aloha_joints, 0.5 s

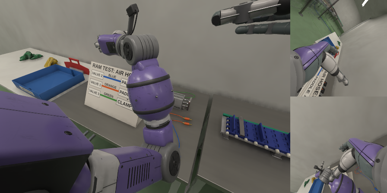R joints 97 26 -45 136 -129 75 -47, 355 102 573, 1 97 -23, 100 -1 -1, 96, tips 15 -12 123, 21 106 124, 4 106 125, -13 107 122. L joints 58 -12 25 128 -68 -69 102, 421 479 482, 77 64 -2, 63 -75 20, 96, tips 15 12 123, 21 -106 124, 4 -106 125, -13 -107 122. Torso joints 503. Base. Head 41 38. Camera 108 57 591, 60 52 -61, 66 -75 0
[1.016, -0.209, 0.437, 2.229, -1.191, -1.204, 1.786, 1.00, 0.015, 0.012, 0.123, 0.021, -0.106, 0.124, 0.004, -0.106, 0.125, -0.013, -0.107, 0.122, 1.694, 0.456, -0.779, 2.374, -2.245, 1.304, -0.822, 1.00, 0.015, -0.012, 0.123, 0.021, 0.106, 0.124, 0.004, 0.106, 0.125, -0.013, 0.107, 0.122, 0.503, 0.000, 0.000, 0.000, 0.719, 0.657]

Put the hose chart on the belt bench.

[1.016, -0.211, 0.434, 2.233, -1.193, -1.205, 1.785, 1.00, 0.015, 0.012, 0.123, 0.021, -0.106, 0.124, 0.004, -0.106, 0.125, -0.013, -0.107, 0.122, 1.694, 0.460, -0.776, 2.377, -2.243, 1.305, -0.821, 1.00, 0.015, -0.012, 0.123, 0.021, 0.106, 0.124, 0.004, 0.106, 0.125, -0.013, 0.107, 0.122, 0.503, 0.026, 0.081, -0.021, 0.719, 0.657]
